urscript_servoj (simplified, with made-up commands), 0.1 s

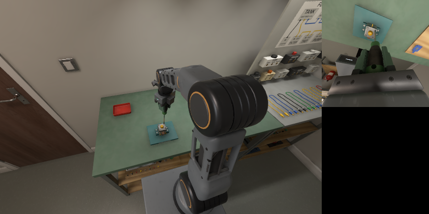R joints -1 7 112 0 61 -28, 445 9 234, 0 0 -100, 49 -87 0, 31. Torso joints 567. Base. Head -15 47. Camera 16 146 715, 66 -18 -73, -26 -97 0
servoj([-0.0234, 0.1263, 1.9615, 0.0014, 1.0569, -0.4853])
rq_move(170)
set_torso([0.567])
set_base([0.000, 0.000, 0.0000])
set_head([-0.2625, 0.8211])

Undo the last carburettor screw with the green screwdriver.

servoj([-0.0241, 0.1319, 1.9631, -0.0010, 1.0497, -1.0164])
rq_move(192)
set_base([0.000, 0.000, 0.0001])
